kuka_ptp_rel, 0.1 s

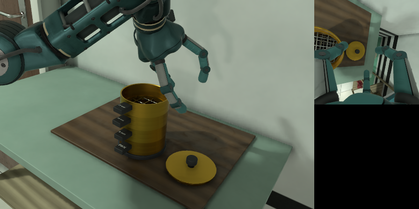R joints 55 37 90 39 -114 62, 462 -415 207, 39 -43 -81, -37 -88 29, 89, tips 0 -59 153, 29 17 153, -56 33 153. Torso joints 722. Base. Camera -45 -641 442, 77 45 -46, 53 -85 7

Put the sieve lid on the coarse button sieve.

PTP_REL {A1 0.84, A2 2.17, A3 -6.80, A4 -1.07, A5 1.63, A6 -2.82}
GRIP(74.3)
SET_thumb({thumb_x 0.0, thumb_y 1.6, thumb_z -0.1})
SET_middle({middle_x 3.0, middle_y -1.7, middle_z 0.0})
